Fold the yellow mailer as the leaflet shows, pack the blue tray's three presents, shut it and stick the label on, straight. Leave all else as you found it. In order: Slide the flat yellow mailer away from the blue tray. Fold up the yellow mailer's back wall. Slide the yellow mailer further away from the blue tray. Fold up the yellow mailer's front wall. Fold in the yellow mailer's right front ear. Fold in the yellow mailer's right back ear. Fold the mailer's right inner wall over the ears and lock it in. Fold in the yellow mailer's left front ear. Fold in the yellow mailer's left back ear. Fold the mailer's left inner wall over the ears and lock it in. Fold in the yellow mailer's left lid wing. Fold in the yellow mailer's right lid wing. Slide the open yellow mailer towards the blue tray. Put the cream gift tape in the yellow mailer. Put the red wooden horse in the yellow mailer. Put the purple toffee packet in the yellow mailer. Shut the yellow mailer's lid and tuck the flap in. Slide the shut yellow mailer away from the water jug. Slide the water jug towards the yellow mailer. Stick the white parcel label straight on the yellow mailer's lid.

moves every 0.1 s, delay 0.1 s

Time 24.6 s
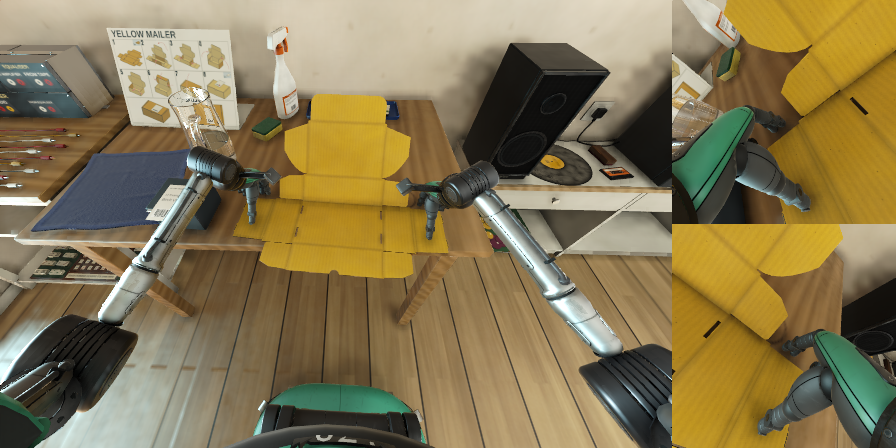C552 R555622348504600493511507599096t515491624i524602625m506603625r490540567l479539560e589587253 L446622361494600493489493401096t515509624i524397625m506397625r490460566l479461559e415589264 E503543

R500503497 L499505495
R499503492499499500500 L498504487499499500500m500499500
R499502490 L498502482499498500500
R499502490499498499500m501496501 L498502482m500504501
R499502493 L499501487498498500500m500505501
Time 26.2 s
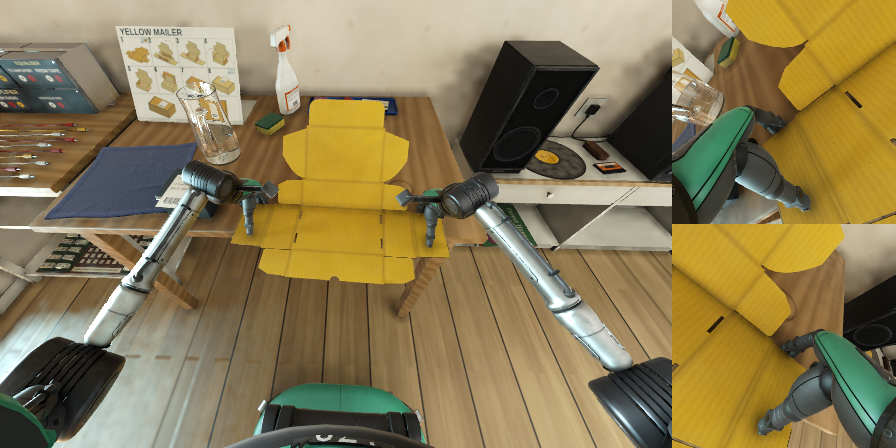C552 R554623345505600494508505599096t515491624i524603625m506599626r490540567l479539560e591588251 L445622355494600495492494401096t515509624i524397625m506401626r490460566l479461559e412591259 E503543

Rm500504500 Lm500496500
Rm500509500 Lm500493500
Rm500510500 Lm500492500
Rm500509499 Lm500493500
Rm500507499 Lm500495500
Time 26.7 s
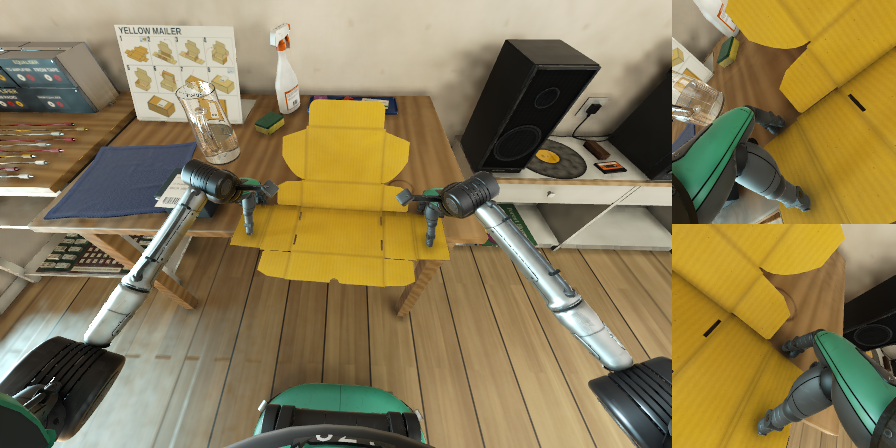C552 R554623344505600494509506599096t515491624i524603625m506601626r490540567l479539560e591588250 L445622355494600494492494401096t515509624i524397625m506399625r490460566l479461559e412591258 E503543

Lm500495500
hold
hold
R495489494502497501500t500505501i500498500m500496501 L503491492501509499500t500494501i500504500m500502500
R490478488505494502500t500511501i500492500m500489501 L507482482502519497500t500493501i500509500m500509500
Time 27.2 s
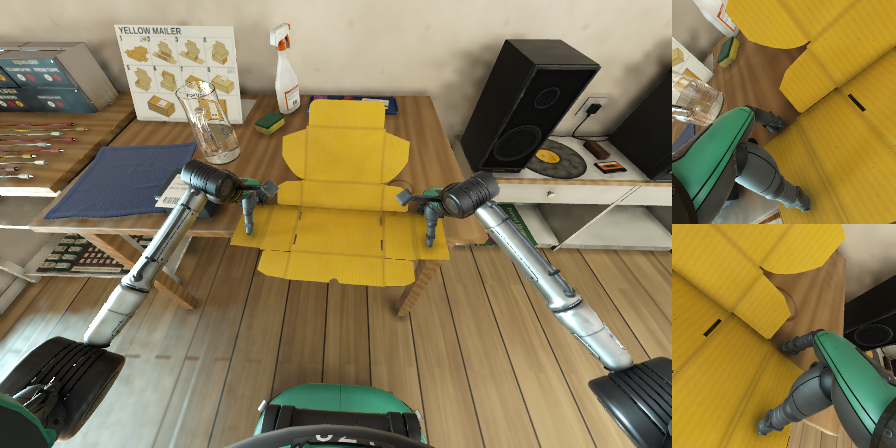C552 R554623344505600494508506599096t515491624i524602625m506606625r490540567l479539560e591588250 L445622354494600494491494401096t515509624i524397625m506396625r490460566l479461559e412591257 E503543

R487477482507491503500t500512500i500491499m500487500 L509482475502526496500i500505500m500512500
R485485478508489504500t500509500i500493499m500488500 L512489474502530495500t500496500i500504500m500505500
R484490477508488504500t500502499i500499499m500495500 L519495481502531496500i500503500m500504500
R483491478508488504500t500500499i500499500m500499500 L527499491501531497500t500497500m500502500
R483492479509488505500t500507500i500495500m500497500r500501499l500500499 L534501500500532498500i500501500
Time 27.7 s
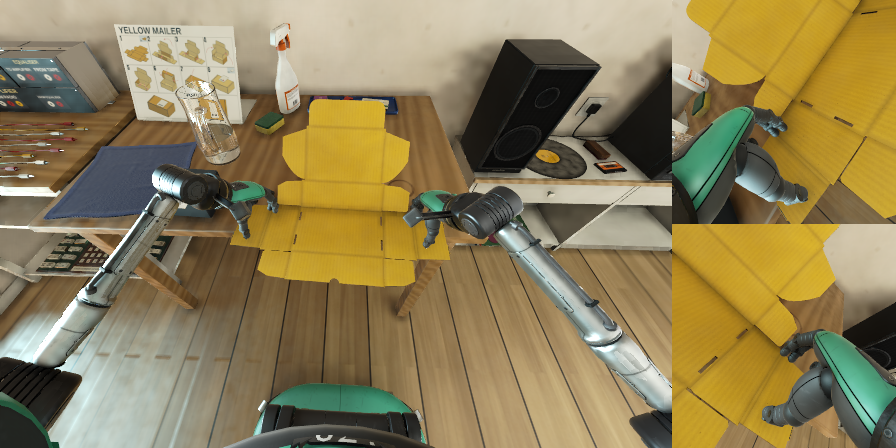C552 R546614335499600508491492599073t515504624i524592625m506591625r490540567l479539560e597587240 L452616344499600500445500416079t515501625i523407625m506406625r490460566l479461559e403588251 E503543

R483493478509488505500t500501500i500498500m500498500l501500500 L538502505499532499500t500488501i500506501m500507500r500499498l500500498
R482493477509488504500t500505500i500498500m500497500 L539502506500531500500t500501500i500501500m500501500r500499500l499500500
R480493476509488504500t500498500m500499500 L539502505500531500500t500494500i500504500m500504500r500500499l500500499
R475496475509489504500t500498500 L539502505500531499500t500505499i500497499m500496500r500500501l500500501
R470500475509491503500 L539502506500531499500t500503499m500497500
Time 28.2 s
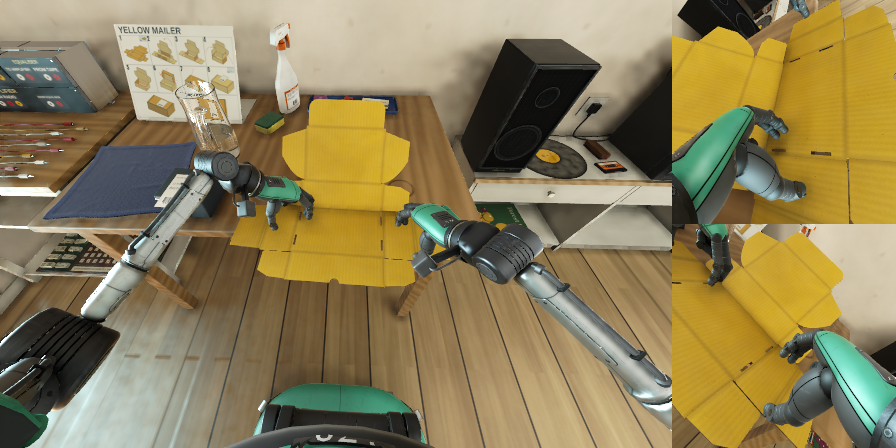C552 R536610323488597523471475592066t515507624i524589625m506588625r490540566l479539559e603585227 L472617346499600500409499459069t515495625i523411626m506411625r490460565l479461559e410586264 E503543

R466505476509493503500 L539502506500531500500
R464507477509495503500 L536503505500529500500
R462508476509496502500 L523508503500519500500
R462508476509497502500 L509515501
R462508477509496502500 L500518500
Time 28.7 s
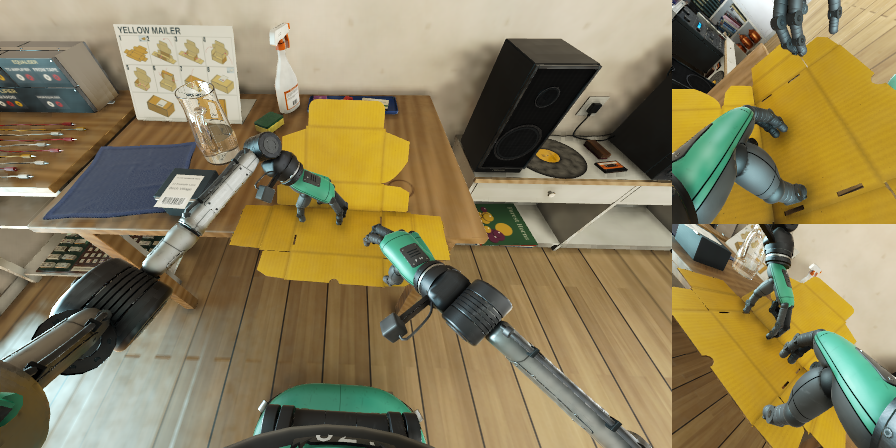C552 R518613311481591537464459583068t515505624i524589625m506588625r490540566l479539559e596589215 L488620348499600499400499503076t515499624i523408625m506408625r490460566l479461559e425581279 E503543

R464507478508496502500 L499518499501500499500
R477505486505498501500 L498515499
R491503496502499501500 L498515500
Lm500498501
R501501503 Lm500497501
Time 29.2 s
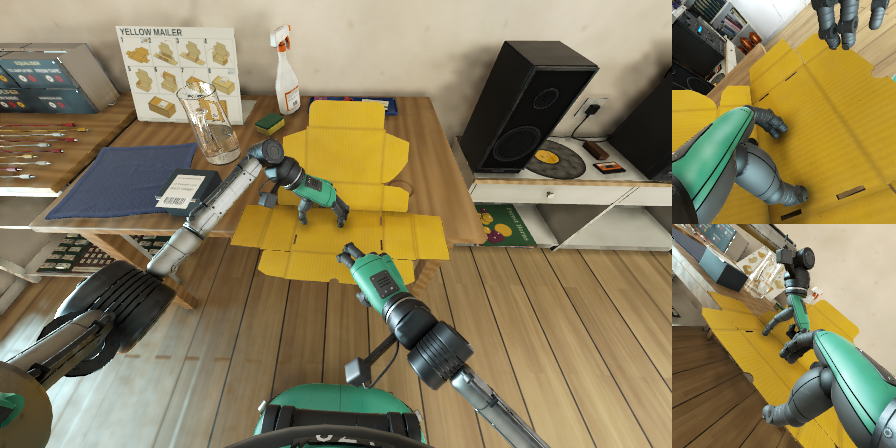C552 R506615305478586545461450577068t515505624i524589625m506588625r490540566l479539559e586594206 L489622349501600501400501503077t515500624i524408625m506410624r490460566l479461559e426582280 E503543

R501504502500501500500 Lt500497501
R499520500503502502500 Li500500501m500496502
R497535501506503503500
R497529516506502503500
R498507533505501502500e490511521 Lt499497500m499495502
